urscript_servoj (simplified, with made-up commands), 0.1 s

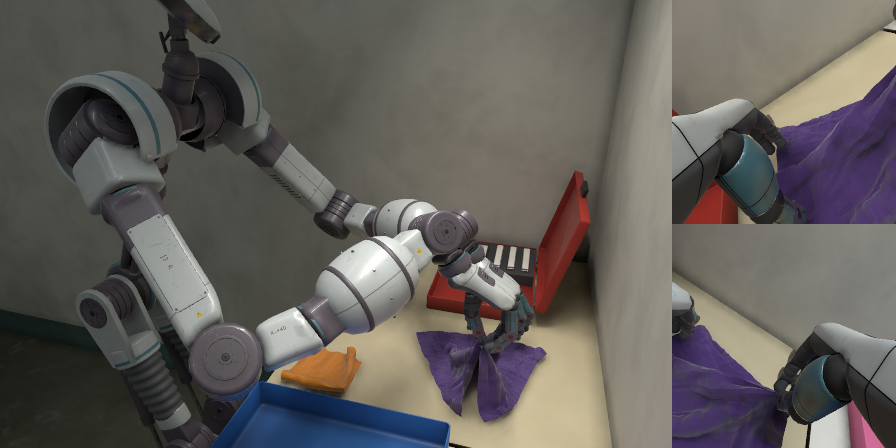R joints 62 23 -48 100 20 -88 47, 763 -40 148, -1 -1 -100, 100 0 -1, 0, tips 22 54 151, 31 70 154, 6 67 153. L joints 50 28 -36 97 20 -76 36, 771 166 56, -1 0 -100, -100 -1 1, 84, tips 22 -6 154, 30 -110 155, 6 -111 154. Torso joints 511. Base. Camera 805 -1062 802, -31 87 -38, 94 33 0
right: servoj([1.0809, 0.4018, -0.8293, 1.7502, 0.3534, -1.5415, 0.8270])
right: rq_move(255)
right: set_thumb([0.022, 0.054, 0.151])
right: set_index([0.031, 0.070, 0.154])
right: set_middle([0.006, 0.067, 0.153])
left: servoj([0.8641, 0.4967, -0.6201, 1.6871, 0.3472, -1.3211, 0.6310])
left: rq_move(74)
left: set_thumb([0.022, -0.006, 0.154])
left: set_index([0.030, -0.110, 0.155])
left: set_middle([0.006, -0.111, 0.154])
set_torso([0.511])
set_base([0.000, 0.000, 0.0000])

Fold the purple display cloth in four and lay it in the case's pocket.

right: set_thumb([0.023, 0.064, 0.147])
right: set_index([0.030, 0.059, 0.150])
right: set_middle([0.006, 0.066, 0.152])
left: servoj([0.8525, 0.5044, -0.6175, 1.7135, 0.3470, -1.3341, 0.6382])
left: rq_move(106)
left: set_thumb([0.022, -0.011, 0.154])
left: set_index([0.030, -0.104, 0.155])
left: set_middle([0.005, -0.105, 0.154])
